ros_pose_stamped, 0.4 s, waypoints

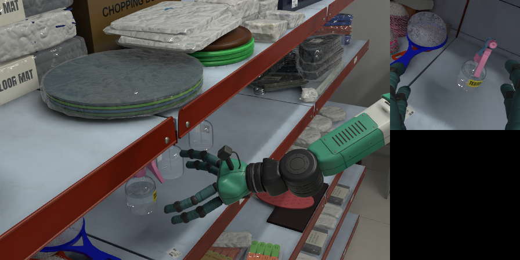R 634 -143 127, 82 -51 -26, -43 -85 31, 126, tips 18 -74 147, 18 74 147, -18 74 147, -18 -74 147. Camera 806 671 666, -22 -87 -44, -96 26 -3
pose: {position: {x: 0.6340, y: -0.1433, z: 0.1266}, orientation: {x: 0.787, y: -0.091, z: 0.551, w: 0.261}}
gripper: {position: 0.1261}
thumb: {thumb_x: 0.0184, thumb_y: -0.0739, thumb_z: 0.1466}
index: {index_x: 0.0184, index_y: 0.0737, index_z: 0.1467}
middle: {middle_x: -0.0184, middle_y: 0.0737, middle_z: 0.1467}
ring: {ring_x: -0.0184, ring_y: -0.0737, ring_z: 0.1467}

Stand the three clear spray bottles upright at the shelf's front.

pose: {position: {x: 0.6056, y: -0.1566, z: 0.1133}, orientation: {x: 0.748, y: -0.260, z: 0.561, w: 0.241}}
thumb: {thumb_x: 0.0184, thumb_y: -0.0738, thumb_z: 0.1467}
index: {index_x: 0.0184, index_y: 0.0736, index_z: 0.1467}
middle: {middle_x: -0.0184, middle_y: 0.0736, middle_z: 0.1467}
ring: {ring_x: -0.0184, ring_y: -0.0736, ring_z: 0.1467}
